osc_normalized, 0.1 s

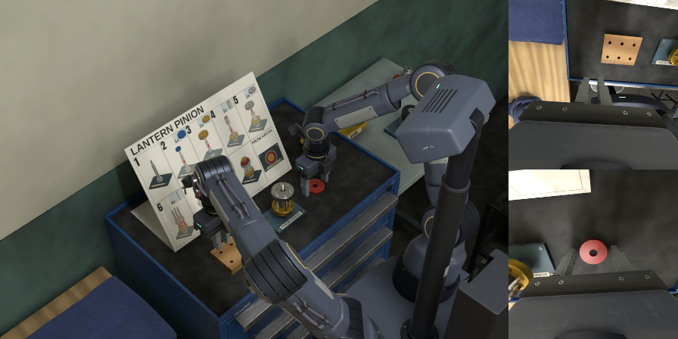R 443 -146 13, 0 0 -100, -1 -100 0, 63. L 385 239 162, 0 0 -100, -1 -100 0, 15. Base. Camera -466 896 1504, 52 -47 -72, -69 -72 -3

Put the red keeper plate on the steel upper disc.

[0.000, 0.000, 0.000, -0.001, 0.004, 0.000, 0.58, 0.000, 0.000, 0.000, 0.000, 0.000, 0.000, 0.74, 0.000, 0.000, 0.000]
